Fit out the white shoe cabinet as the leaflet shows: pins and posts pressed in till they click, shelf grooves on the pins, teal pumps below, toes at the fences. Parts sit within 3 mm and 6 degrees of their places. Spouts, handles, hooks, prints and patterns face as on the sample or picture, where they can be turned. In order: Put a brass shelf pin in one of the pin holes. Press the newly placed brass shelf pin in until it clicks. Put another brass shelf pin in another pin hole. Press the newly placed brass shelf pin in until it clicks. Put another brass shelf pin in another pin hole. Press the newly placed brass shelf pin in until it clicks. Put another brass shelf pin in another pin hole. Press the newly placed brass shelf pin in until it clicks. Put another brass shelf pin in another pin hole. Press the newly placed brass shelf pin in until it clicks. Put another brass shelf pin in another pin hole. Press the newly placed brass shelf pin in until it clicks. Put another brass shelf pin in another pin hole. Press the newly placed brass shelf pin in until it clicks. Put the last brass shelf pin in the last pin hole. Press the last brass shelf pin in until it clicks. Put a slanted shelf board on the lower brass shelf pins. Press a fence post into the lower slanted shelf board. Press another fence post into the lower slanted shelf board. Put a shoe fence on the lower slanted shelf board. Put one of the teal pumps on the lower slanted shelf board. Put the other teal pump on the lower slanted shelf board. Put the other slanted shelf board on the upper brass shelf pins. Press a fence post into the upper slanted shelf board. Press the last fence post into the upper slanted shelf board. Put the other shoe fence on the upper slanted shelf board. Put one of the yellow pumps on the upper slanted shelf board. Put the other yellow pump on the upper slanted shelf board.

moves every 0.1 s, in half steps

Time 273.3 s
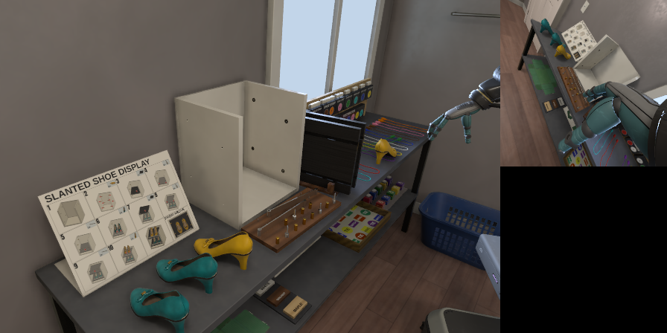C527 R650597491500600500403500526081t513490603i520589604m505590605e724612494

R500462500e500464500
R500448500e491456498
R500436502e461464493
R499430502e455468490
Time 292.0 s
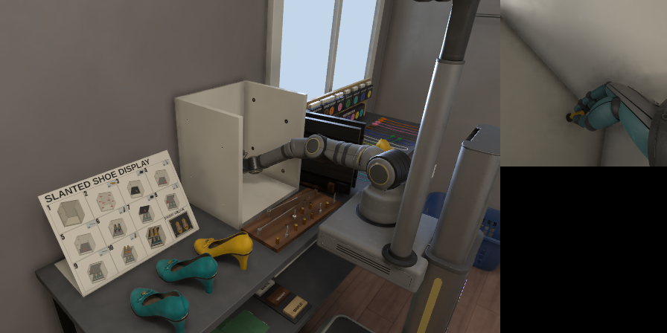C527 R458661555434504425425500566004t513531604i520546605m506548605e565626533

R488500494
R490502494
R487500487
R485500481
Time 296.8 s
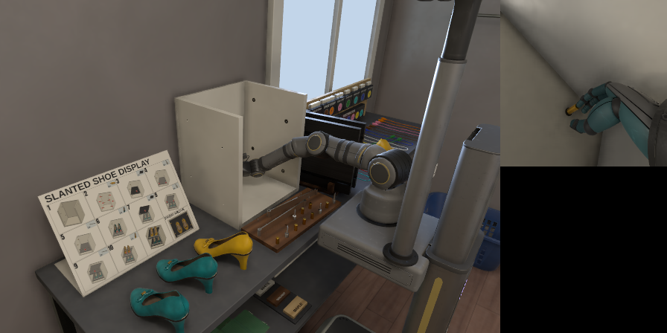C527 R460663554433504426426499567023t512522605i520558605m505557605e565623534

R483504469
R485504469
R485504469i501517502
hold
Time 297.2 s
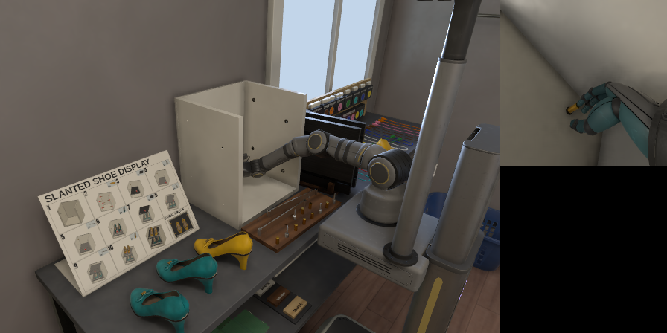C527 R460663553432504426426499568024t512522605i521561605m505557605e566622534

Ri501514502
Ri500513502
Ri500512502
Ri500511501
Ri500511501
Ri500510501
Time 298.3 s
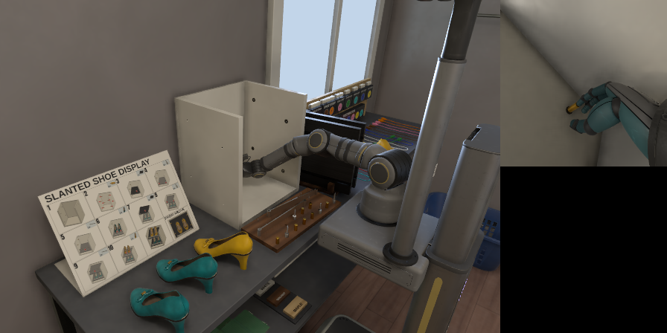C527 R461664553432503427427499568025t512522605i521562606m505557605e567621535

Ri499503500
Ri499501501
Ri498499501
Ri498498501
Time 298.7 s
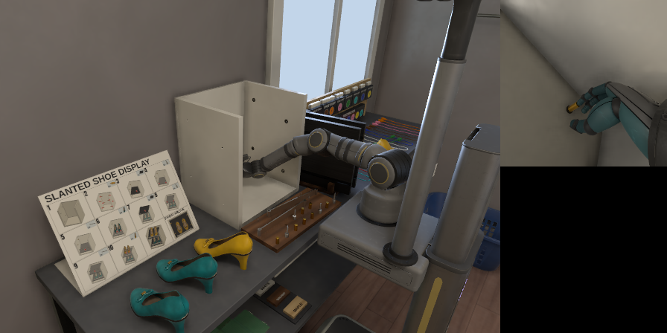C527 R461664553432503427427499568025t512522605i521563606m505557605e567621535

Ri498497501
R483504471i498496500
R489502488i498495500
R497498505i498495500
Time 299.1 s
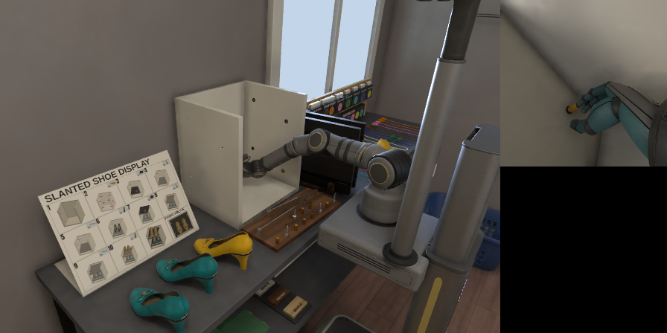C527 R461664553432503426426500568024t512522605i520560606m505557605e567621535

R504498516i499494500
R512498518
R526498516504494499500i500497499
R542496513508494500500i500500499
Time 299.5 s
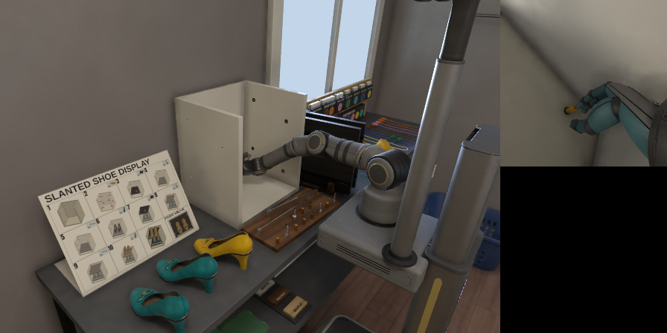C527 R462664555435505424424499565021t512522605i519555606m505557605e566623535

R558494493516488500500i501501500
R569490470527484502500
R580488447535478502500i501501500
R587486431542474503500
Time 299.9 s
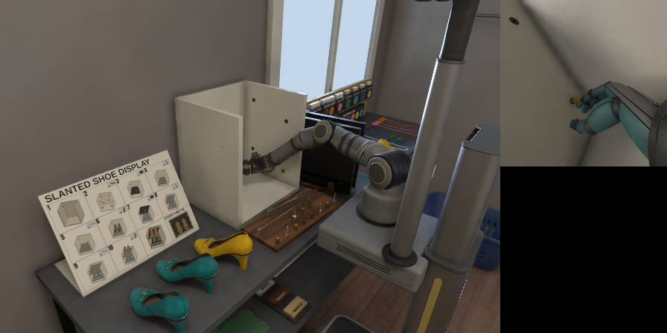C527 R473663551441515421419490558022t512522605i520556606m505557605e572614538

R593486421544472502500
R596486416546470502500
R596486416546468502500
R596488416546468502500
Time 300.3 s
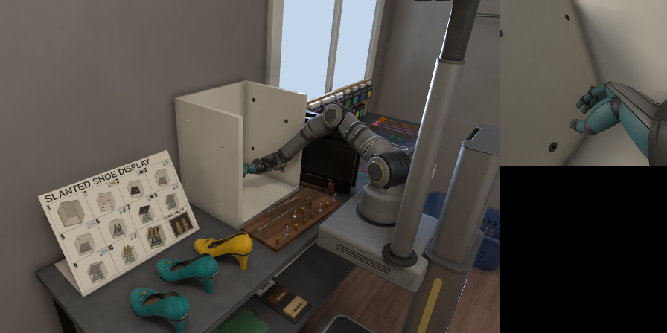C527 R488661538453534419412477542022t512522605i520557605m505557605e579599539

R598488418546468502500
R599488422546468502500e534414468
R602488427546468502500e532416462
R606490434546468502500
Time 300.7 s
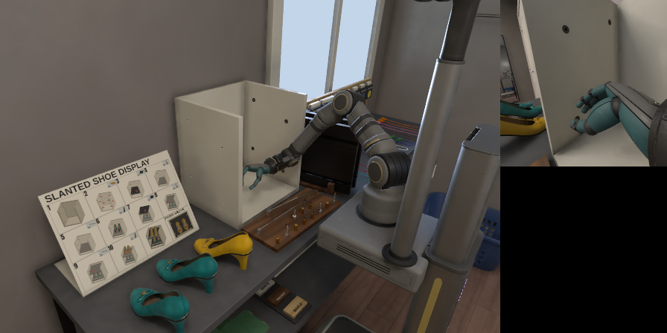C527 R503660526465553423407469521022t512522605i520557605m505557605e585586535

R611494449546468504500
R617496467544468504500
R621498488544466502500
R621500507542464503500
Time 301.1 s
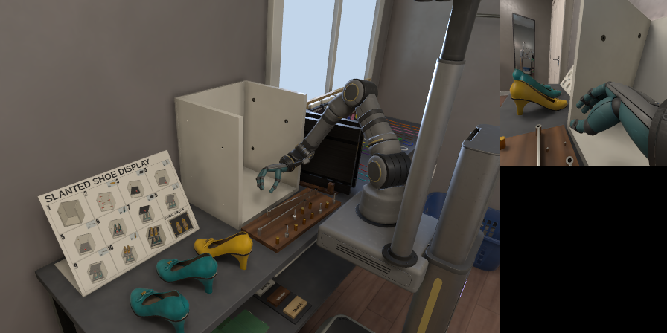C527 R522660522475570433407465497022t512522605i520557605m505557605e591575529

R614502521543464500500
R607502527541464499500
R595502527543464498500
R586504527543464498500
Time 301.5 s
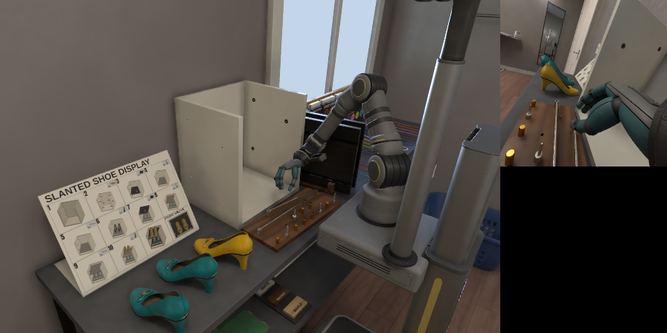C527 R538661526486584447409468472022t512522605i520557605m505557605e596570524

R578506525543464498500
R571510524542464496500
R565512522543466498500
R560516521543466498500
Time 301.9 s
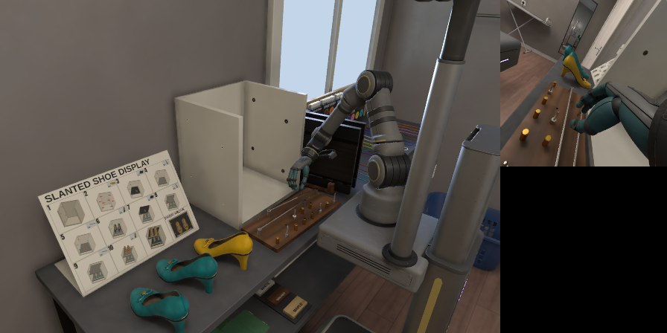C527 R549663530495594466417477450022t512522605i520557605m505557605e598566520

R558520519543466498500
R555524518543468498500
R551526517541470499500
R544530514537472500500
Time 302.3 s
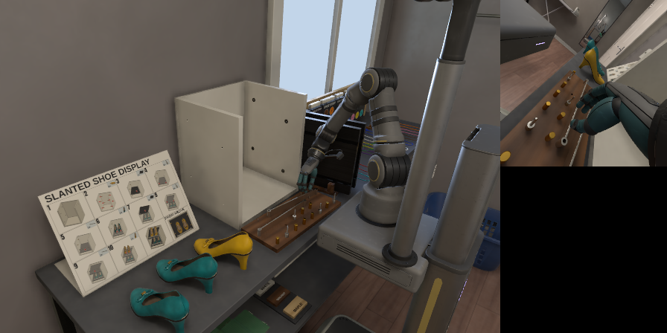C527 R558667533500599487426491433022t512522605i520557605m505557605e599563516

R536532512529476500500
R527534508522482499500
R518534506
R509532504508494500500
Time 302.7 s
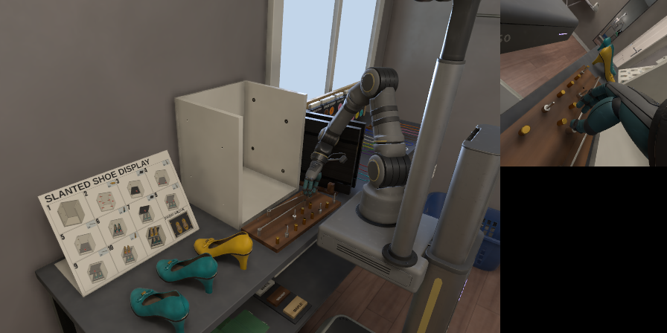C527 R562672535500600499433499426022t512522605i520557605m505557605e600563515

R504524501
hold
hold
hold
hold
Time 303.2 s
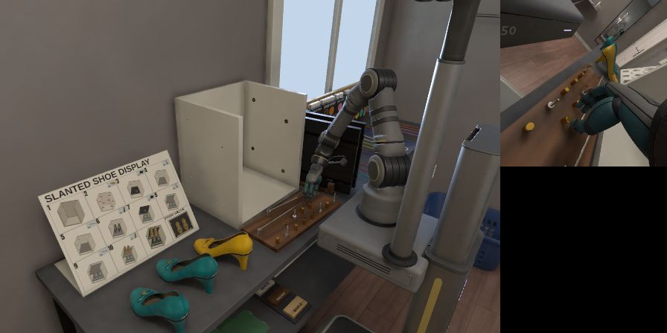C527 R563675535500600500434500425022t512522605i520557605m505557605e599564517

hold
hold
R499500502
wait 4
R500510500
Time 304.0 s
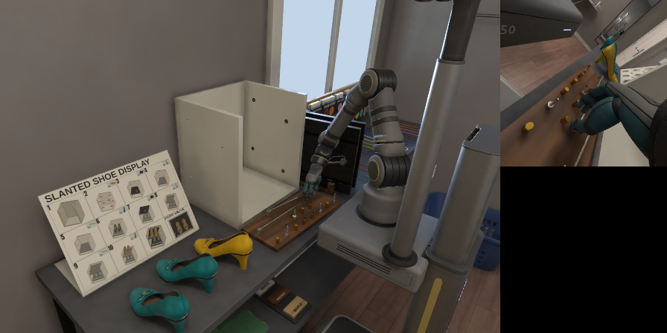C527 R563675535500600500434500425022t512522605i520557605m505557605e599564517

R500520500
R500532502
R500538502
R500538502
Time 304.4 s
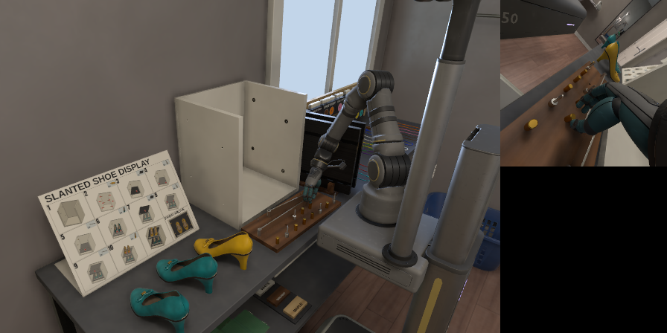C527 R563679535500600500434500425022t512522605i520557605m505557605e599566520

R500534500
R500528500
R500522500
R500514500
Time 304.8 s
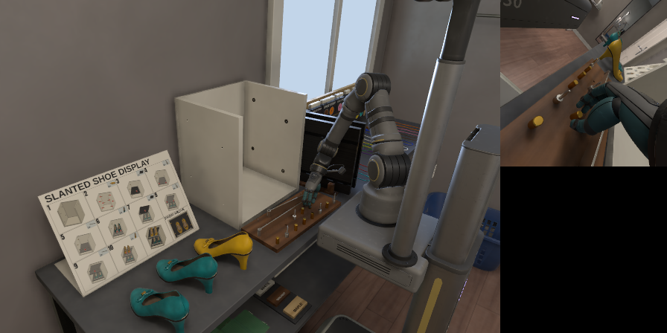C527 R563684535500600500434500425022t512522605i520557605m505557605e598569524

hold
hold
Rt500503500i500497500m500497500
Rt500505500i500495500m500495500
Rt500505500i500495500m500495500
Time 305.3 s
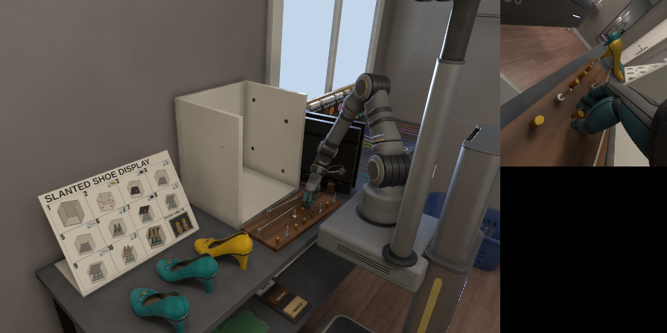C527 R563685535500600500434500425017t512524605i520554605m505554605e598570524

Rt500505500i500495500m500495500
Rt500505500i500495500m500495500
Rt500505500i500494500m500495500
Rt500505500i500494500m500495500
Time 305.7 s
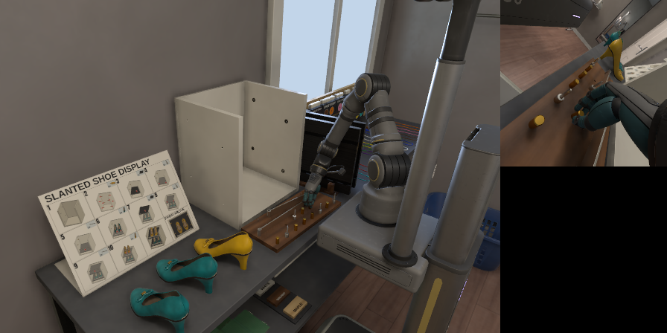C527 R563684535500600500434500425007t513529605i521548606m505549606e598570524

Rt500500499i499494500m500500499
Rt500505498i499498499m500498498
Rt501509497i499497498m500496498
Rt501511497i499497497m500495498
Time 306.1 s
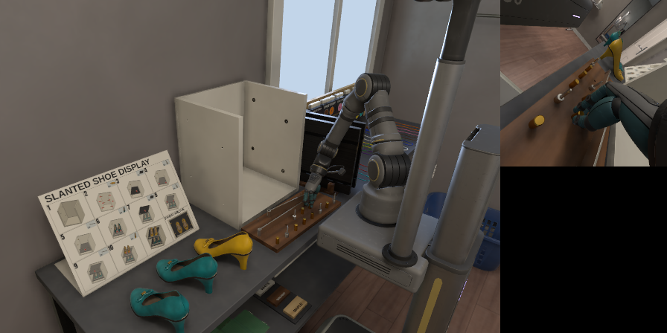C527 R563684535500600500434500425004t512529605i520545606m505548605e598570524

Rt501509497i499499498
hold
Rt501508498
Ri499496499
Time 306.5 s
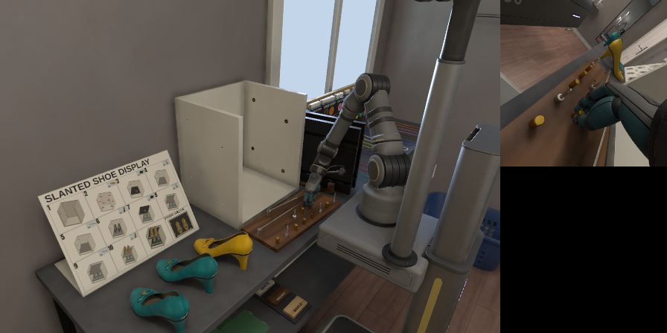C527 R563685535500600500434500425004t513531604i520547605m505548605e598570524

hold
hold
R500490500
R500478502
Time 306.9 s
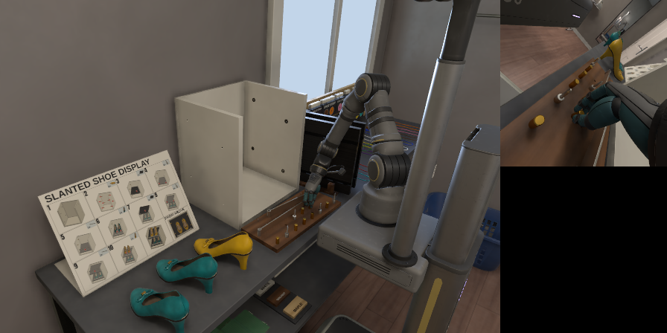C527 R563684535500600500434500425004t513531605i520547606m505548605e598569524

R499464502
R492454508504502499500
R476444520511508495500
R457436537521514493500
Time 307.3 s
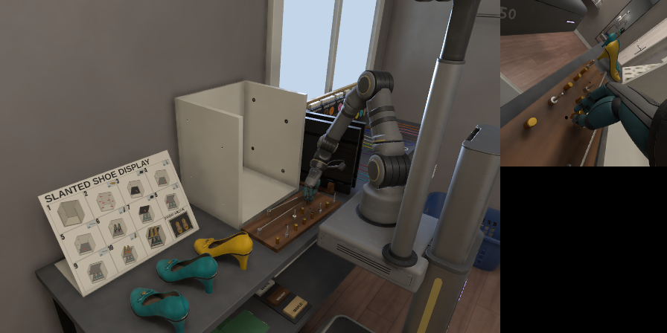C527 R562678536501600502433502426004t513531605i520547606m505548605e599566519

R437434556530518489500
R423436567538522487500
R415440575542524486500t499507497
R409442577546524485500
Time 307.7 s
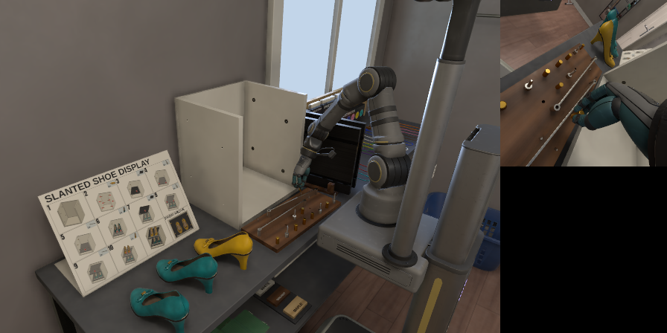C527 R552668546509598519426519435004t513531605i520547606m505548605e596562511

R409446577546524487500t499509497i499496498
R407448577548524487500m500495498
R407452575549524489500t500510497i499496498m500494498
R407456575549524489500
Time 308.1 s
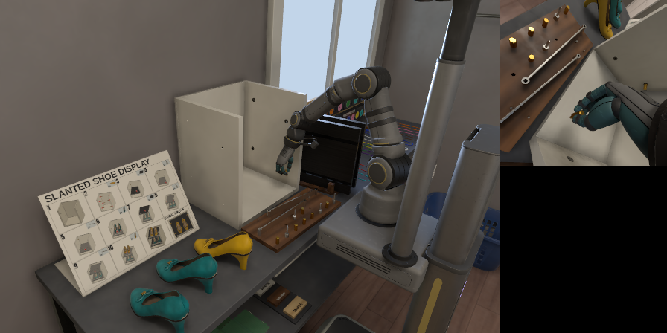C527 R538660558520589541422540452004t513531604i520546605m505548606e590561508

R408464573548524493500
R408474573548524495500
R409484575549526497500
R412494580547528499500
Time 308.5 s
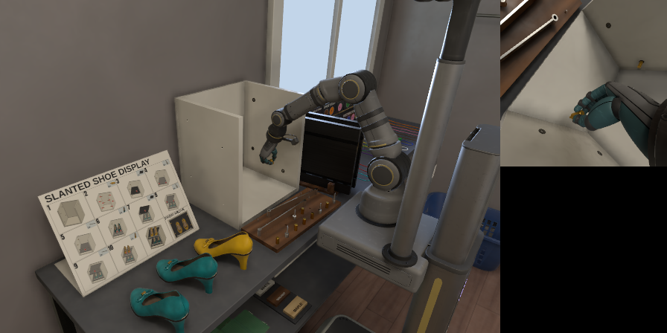C527 R524655570530576558419552474004t513531604i520546605m506548606e579565506

R417502585547530499500
R424506588547530499500
R431508584549528499500e394588475
R438510578549526497500e399598470
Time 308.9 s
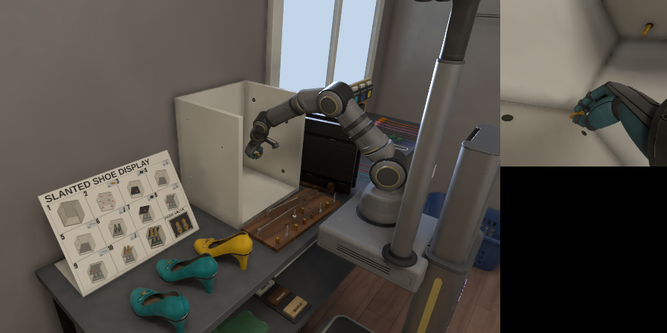C527 R512655584540560569417555501004t513531604i520546605m506548606e564575505

R446512566551524498500
R453514554551524498500
R459516542551522498500
R465518535551520498500
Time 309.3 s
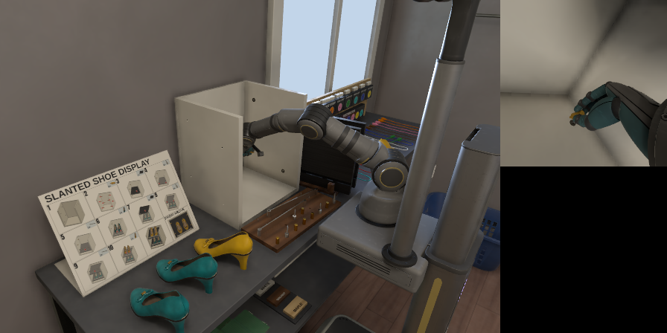C527 R504656593551541576419553526004t513531604i520546605m506548606e550591500

R470522530553520500500
R475524524553520500500
R478524521552518502500
R482522519550516503500m499493496
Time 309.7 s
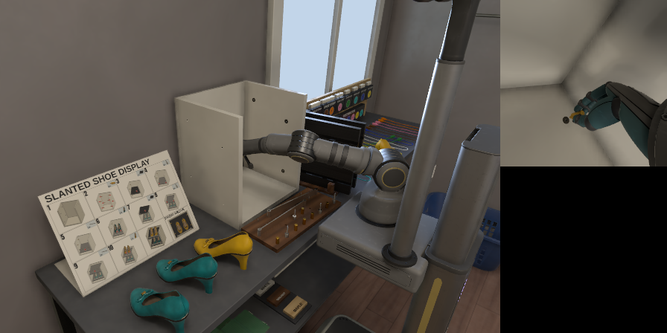C527 R500659597559519578423542548004t513531604i520546605m506548606e544610497

R490520519544514502500
R496518519538512504500
R503516522527510502500
R510512524519506502500
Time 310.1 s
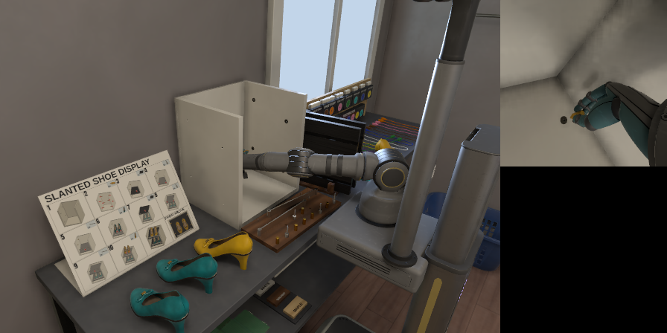C527 R499661600565504576426529561004t513531604i520546605m505548605e544625501

R516506523511504502500
R517502521506502501500
hold
R508500508
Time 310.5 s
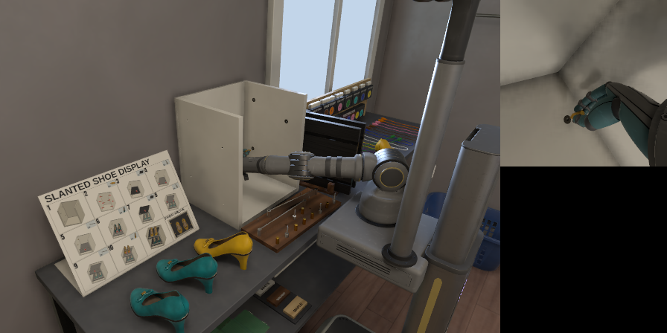C527 R501662603566500575428526564004t513531604i520546605m505548605e545628504

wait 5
R502498501
hold
hold
hold
R507500504503500497500t500512496i499495498m500493497
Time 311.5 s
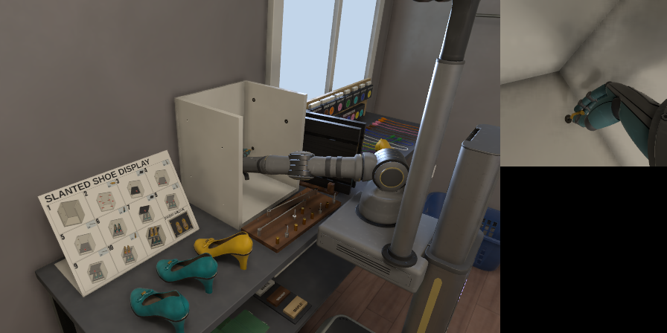C527 R501662604566500575428526564004t513531604i520546605m505548605e545628504

R512500509507498494500t500513495i499494498
R511500512507498494500m500492496
R509500514
R505498513
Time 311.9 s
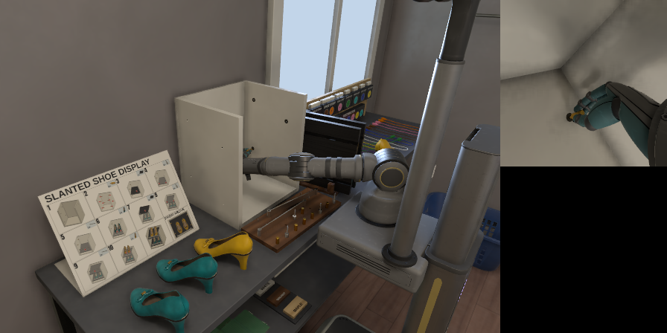C527 R502662605565496575428526564003t513532604i520546605m505548605e545629504

R505498513
R512498516
R519500518
R518500516
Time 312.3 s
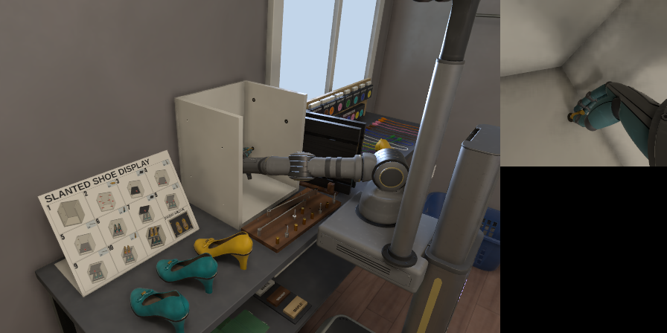C527 R503662607565496576427526564003t513532604i520546605m505548605e546629505

hold
hold
hold
R507498504t500510497i499496499m500494498
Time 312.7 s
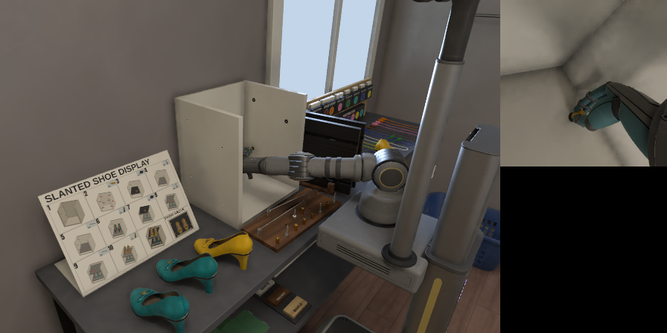C527 R504662608565496576427526563003t513532604i520546605m505548605e546629504

R502498500t500503499i500499499m500498499
R500498498t500499500i500501500m500501500
R497500497t500499500i500501500m500501500
R492500492t500498500i500502500m500502500
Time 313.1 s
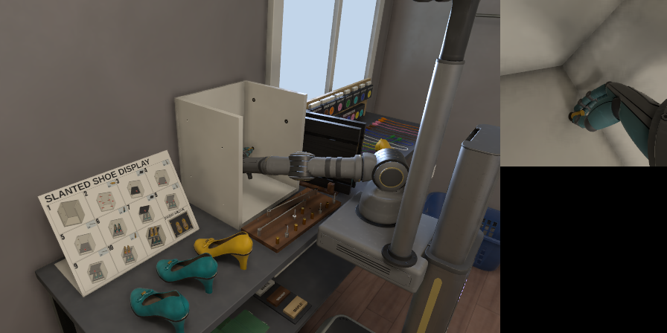C527 R504662607565496576428526564007t513530604i521547605m505550605e546629505

R486500483t500498500i500502500m500502500
R484496477t500494500i500507500m500506500
R488492476t500493500i500508500m500506500
R497486478t500495500i499507500
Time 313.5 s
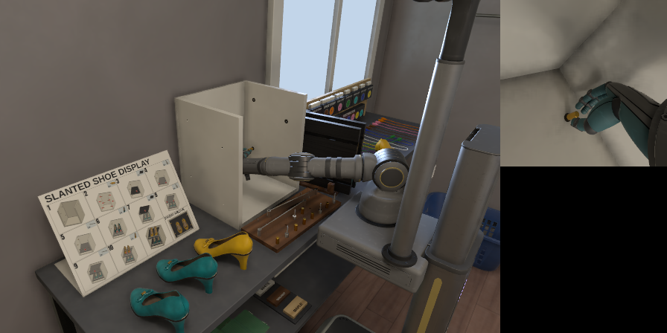C527 R501661604565496576428526564019t512524604i521554605m505556605e546629504

R509482484
R514484491
R516486498
R513492505
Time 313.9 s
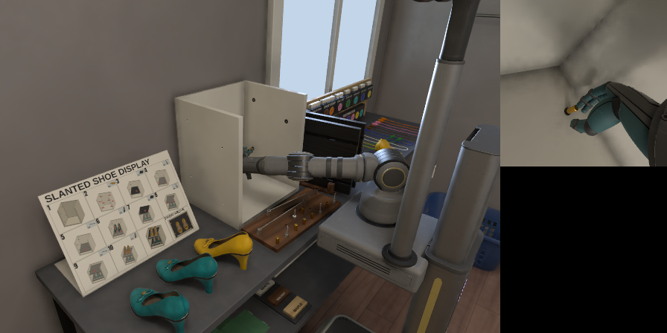C527 R503659602565496576428526564022t512523604i520557605m505557605e544626499

R512496507
R513498511
R518498514
R521498518
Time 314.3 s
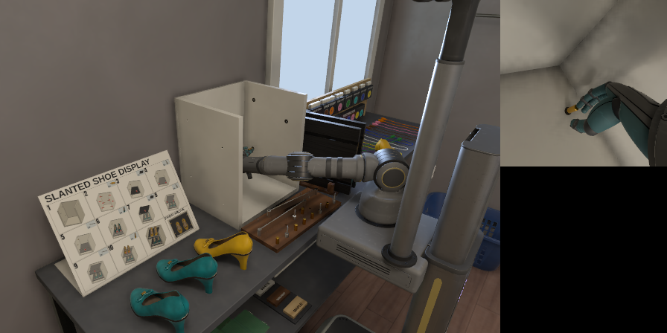C527 R503659603565496576427526563021t512523604i520556605m505557605e543626498

R525498521
R526498523
R526498523
hold
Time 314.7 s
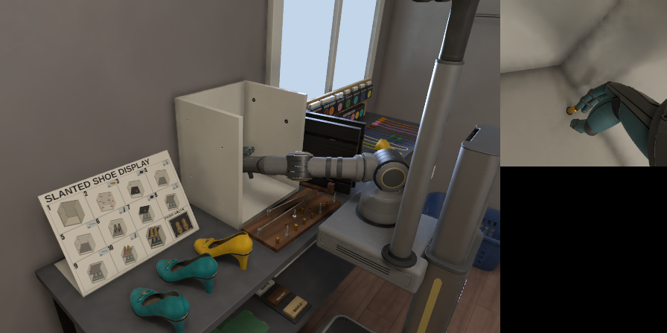C527 R504659603564497577426526563020t512523604i520554604m505557605e543625498

Ri501503502
R523496517i501504502
hold
hold
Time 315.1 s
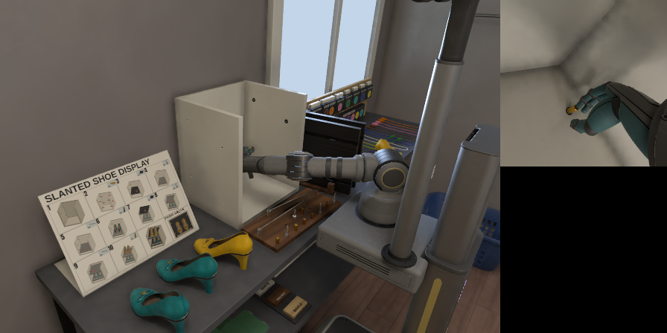C527 R504659604564497577426526562021t512523604i520556605m505557605e543625497

Ri500503501
R523498517
R512500507i500503502
R501500498
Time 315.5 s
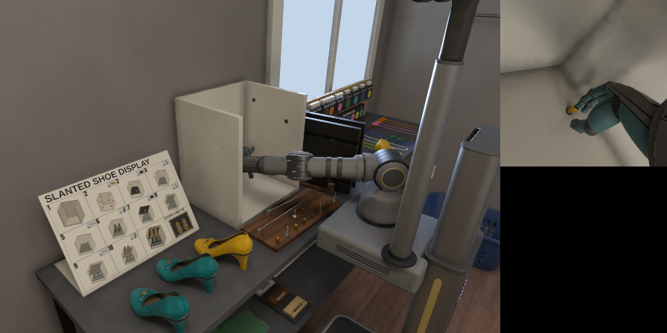C527 R504659603564497577426526563022t512522604i520556606m505557605e543625497

R494500491
R488500484
R483502479498500499500
R479502472493494497500i500500499
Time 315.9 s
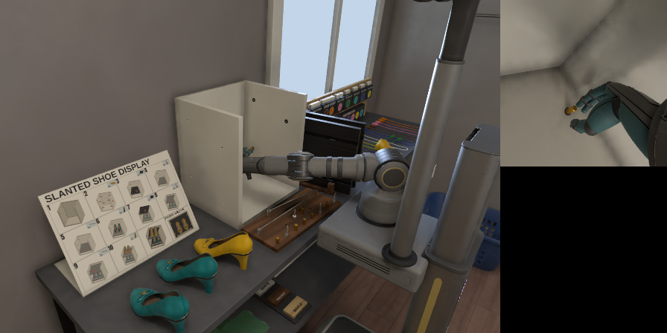C527 R502660601565496576427526563023t512522604i520559607m505557605e544626498

R483502473485488497500i500498498
R493502477477482497500
R500504482469476497500
R507506484464472496500
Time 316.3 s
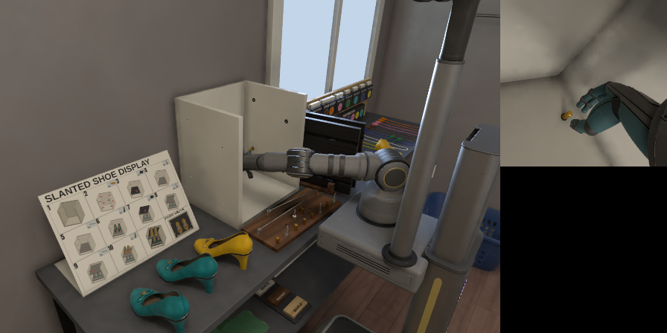C527 R500660598557505582422535553022t512522604i520557605m505557605e542620493

R511508485460470497500
R513508485460468497500
R512510483458466497500
R514512482458466497500
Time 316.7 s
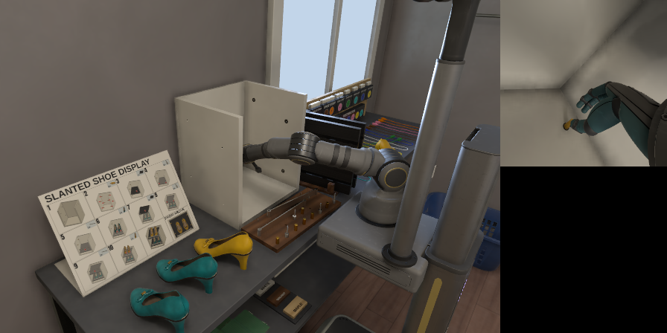C527 R502662595543522588416545530022t512522604i520557605m505557605e543607489

R515514478460464495500
R516516474460464495500
R515518466462464495500
R515520460462464495500
